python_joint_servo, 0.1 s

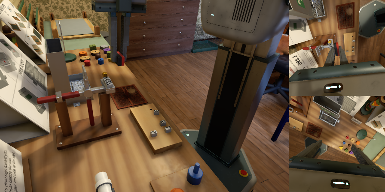R joints -11 121 18 118 -60 80 -147, 444 -444 347, 0 0 -100, 0 -100 0, 128. L joints 101 5 -93 97 -85 89 -16, 542 -89 232, 9 3 -100, -95 30 -8, 17. Torso joints 712. Base. Camera 843 357 452, -56 -62 -55, -75 66 3
right.servo_j([-0.188, 2.116, 0.310, 2.054, -1.054, 1.401, -2.565])
right.gripper.move(0.128)
left.servo_j([1.754, 0.083, -1.619, 1.695, -1.486, 1.548, -0.271])
left.gripper.move(0.017)
torso.move(0.712)
base.move(0.000, 0.000, 0.000)

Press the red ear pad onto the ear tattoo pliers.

right.servo_j([-0.187, 2.116, 0.310, 2.055, -1.054, 1.402, -2.565])
left.servo_j([1.773, 0.019, -1.608, 1.462, -1.490, 1.572, -0.447])
left.gripper.move(0.000)
